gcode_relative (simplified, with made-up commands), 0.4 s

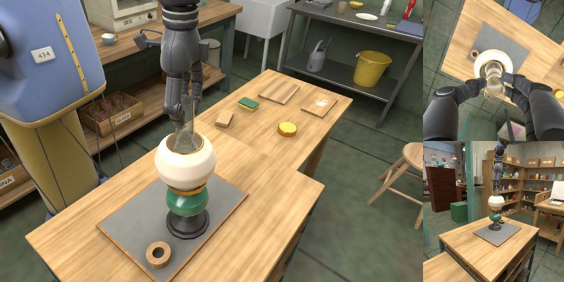R 802 -168 404, 0 0 -100, -28 96 0, 30, tips 0 -27 176, 15 25 178, -15 27 178. Camera 1088 -573 746, -36 67 -65, 87 50 4

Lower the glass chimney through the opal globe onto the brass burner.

G91 G1 X-0.3 Y0.9 Z-2.2 A0.0 B0.0 C0.0 S15.7
